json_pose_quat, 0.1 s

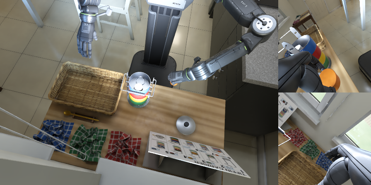R 500 -272 397, 0 0 -100, 100 0 0, 81, tips 13 -10 103, 18 89 104, 3 90 105, -11 90 102, -24 88 86. L 449 133 188, -18 6 -98, -11 99 9, 25, tips 12 -11 105, 12 -62 105, 5 -37 53, -8 -36 47, -18 -35 43. Base. Camera 976 18 1069, -42 -5 -91, -22 97 4
{"right": {"position": [0.500, -0.272, 0.397], "rotation": [0.000, -0.707, -0.707, 0.001], "gripper": 0.081, "thumb": [0.013, -0.010, 0.103], "index": [0.018, 0.089, 0.104], "middle": [0.003, 0.090, 0.105], "ring": [-0.011, 0.090, 0.102], "little": [-0.024, 0.088, 0.086]}, "left": {"position": [0.449, 0.133, 0.188], "rotation": [0.087, 0.060, -0.994, -0.038], "gripper": 0.025, "thumb": [0.012, -0.011, 0.105], "index": [0.012, -0.062, 0.105], "middle": [0.005, -0.037, 0.053], "ring": [-0.008, -0.036, 0.047], "little": [-0.018, -0.035, 0.043]}, "base": [0.000, 0.000, 0.000]}

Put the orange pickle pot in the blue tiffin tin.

{"left": {"position": [0.447, 0.116, 0.246], "rotation": [0.086, 0.016, -0.995, -0.042], "gripper": 0.010, "thumb": [0.013, -0.030, 0.102], "index": [0.015, -0.043, 0.101], "middle": [0.005, -0.038, 0.053]}}
